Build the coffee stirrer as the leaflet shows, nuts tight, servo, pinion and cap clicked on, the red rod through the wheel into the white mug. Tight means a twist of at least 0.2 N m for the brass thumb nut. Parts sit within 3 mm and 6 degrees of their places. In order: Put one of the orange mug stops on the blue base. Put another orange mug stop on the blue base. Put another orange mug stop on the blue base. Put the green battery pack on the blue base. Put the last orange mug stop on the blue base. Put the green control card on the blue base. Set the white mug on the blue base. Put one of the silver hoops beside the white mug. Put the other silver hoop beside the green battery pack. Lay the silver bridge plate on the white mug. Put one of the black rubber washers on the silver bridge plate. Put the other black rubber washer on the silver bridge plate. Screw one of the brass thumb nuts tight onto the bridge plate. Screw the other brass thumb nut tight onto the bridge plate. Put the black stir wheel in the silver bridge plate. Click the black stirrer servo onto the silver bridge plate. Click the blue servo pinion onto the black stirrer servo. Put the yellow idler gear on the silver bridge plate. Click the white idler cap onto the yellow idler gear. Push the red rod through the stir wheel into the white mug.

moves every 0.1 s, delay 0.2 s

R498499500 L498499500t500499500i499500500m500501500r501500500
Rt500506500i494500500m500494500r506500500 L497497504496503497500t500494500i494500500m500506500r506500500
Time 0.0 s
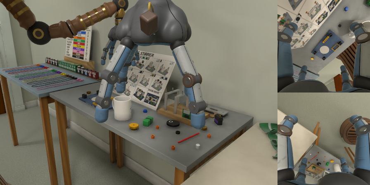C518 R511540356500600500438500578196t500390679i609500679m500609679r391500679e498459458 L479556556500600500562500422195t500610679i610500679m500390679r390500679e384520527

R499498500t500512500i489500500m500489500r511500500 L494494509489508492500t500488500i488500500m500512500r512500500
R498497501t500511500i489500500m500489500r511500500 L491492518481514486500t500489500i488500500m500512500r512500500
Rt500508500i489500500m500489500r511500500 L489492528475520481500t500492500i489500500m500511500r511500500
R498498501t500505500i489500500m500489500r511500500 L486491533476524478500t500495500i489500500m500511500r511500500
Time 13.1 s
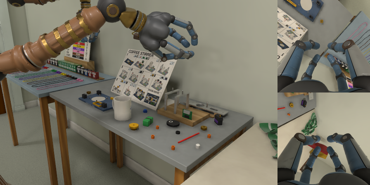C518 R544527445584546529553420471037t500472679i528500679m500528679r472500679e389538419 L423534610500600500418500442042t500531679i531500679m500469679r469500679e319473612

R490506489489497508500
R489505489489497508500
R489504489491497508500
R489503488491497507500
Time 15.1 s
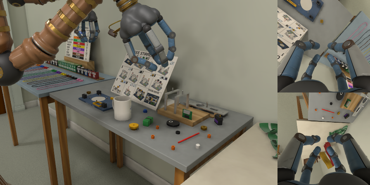C518 R521534426552585505583448520037t500472679i528500679m500528679r472500679e403539417 L423534610500600500418500442042t500531679i531500679m500469679r469500679e319473612

R496500497499499502500
R497499497
R498499497499500501500
hold
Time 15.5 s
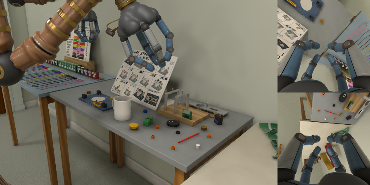C518 R519534425549587504584451522037t500472679i528500679m500528679r472500679e404539417 L423534610500600500418500442042t500531679i531500679m500469679r469500679e319473612

hold
hold
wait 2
R501500498
hold
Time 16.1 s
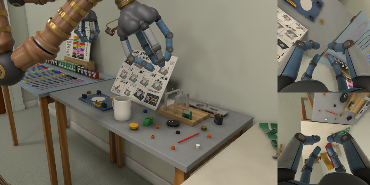C518 R518534425549587503585452522037t500472679i528500679m500528679r472500679e404539417 L423534610500600500418500442042t500531679i531500679m500469679r469500679e319473612

hold
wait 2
R500499499501500500500
R501498500
R503497501501499499500
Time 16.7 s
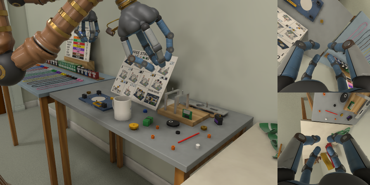C518 R519534425549587503585452522037t500472679i528500679m500528679r472500679e404539417 L423534610500600500418500442042t500531679i531500679m500469679r469500679e319473612

R505496503502499499500
R507495503503499499500
R508493503503498499500
R510491504503497498500
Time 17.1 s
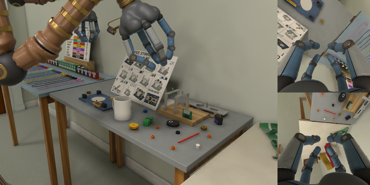C518 R520532426549587505584451522037t500472679i528500679m500528679r472500679e406539417 L423534610500600500418500442042t500531679i531500679m500469679r469500679e319473612

R511490505503497498500
R511489506504497498500
R513486505504497497500
R513485504504496497500e518497493
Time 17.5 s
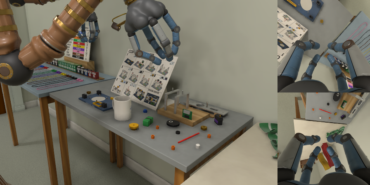C518 R525529429551585511582448523037t500472679i528500679m500528679r472500679e411538416 L423534610500600500418500442042t500531679i531500679m500469679r469500679e319473612

R514485505504496497500e520497490
R515483504504495497500e522496488
R515482503504495497500e522495488
R514481502504495497500e522494487
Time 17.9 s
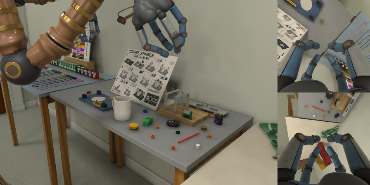C518 R531523432553583518579444524037t500472679i528500679m500528679r472500679e419537414 L423534610500600500418500442042t500531679i531500679m500469679r469500679e319474612

R514480502504494498500e522493485
R514479502504494498500e523491483
R514478503503494497500e524491479
R514478505502493497500e525490477
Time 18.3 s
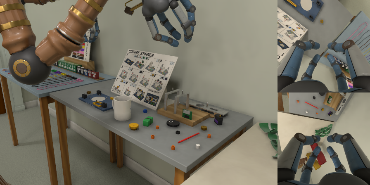C518 R538514434554579527575439527037t500472679i528500679m500528679r472500679e429535408 L423534610500600500418500442042t500531679i531500679m500469679r469500679e319473612

R513479507502493498500e526487475
R512481509501493498500e525485474
R511483508500493499500e524484474
R509485508500493500500e523482473
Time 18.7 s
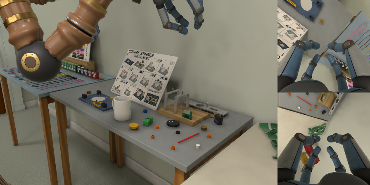C518 R544505437554577535570436532037t500472679i528500679m500528679r472500679e440530398 L423534610500600500418500442042t500531679i531500679m500469679r469500679e319473612

R506488506499494501500e521481471
R504491504498494502500e519480470
R503495502498494502500e518479469
R502498501498495503500e516478469
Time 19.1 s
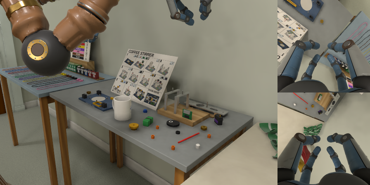C518 R549499441550577538567437540037t500472679i528500679m500528679r472500679e450522386 L423534610500600500418500442042t500531679i531500679m500469679r469500679e319473612

R501501500497496504500e515476470
R500504499497497505500e514475471
R499507497496497506500e513474472
R498509495496498506500e512473473
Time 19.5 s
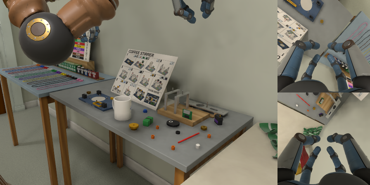C518 R550498442544581538566442547037t500472679i528500679m500528679r472500679e456512372 L423534609500600500418500442042t500531679i531500679m500469679r469500679e319473612

R497510493495499506500e510473473
R496513490495500506500e509473474
R495514488495500507500e508473476
R495515485495501508500e507473477
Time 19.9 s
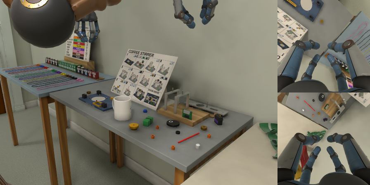C518 R549503440535588533570452553037t500472679i528500679m500528679r472500679e461501359 L423534609500600500418500442042t500531679i531500679m500469679r469500679e319473612

R494515482495502508500e505472478
R493516480495502507500e503473479
R492516478495503507500e503474480
R492516476495504507500e503475483
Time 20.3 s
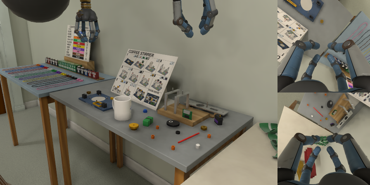C518 R547511433526593525576465555037t500472679i528500679m500528679r472500679e463490348 L423534609500600500418500442042t500531679i531500679m500469679r469500679e319473612

R492514476495504507500e502475484
R491513476495504507500e502476486
R491513475495504507500e501478487
R491512476495504506500e500479488
